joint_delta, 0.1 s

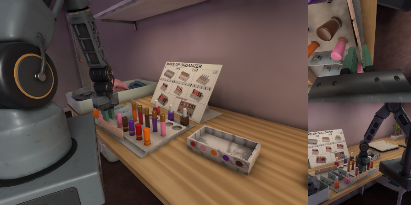R joints -61 32 126 0 22 128, 234 311 83, 0 0 -100, -92 -39 0, 14. Torso joints 517. Base. Camera 196 -352 358, 34 88 -33, 93 -38 -5

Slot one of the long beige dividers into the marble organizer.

R500507498503493497500 B500500500
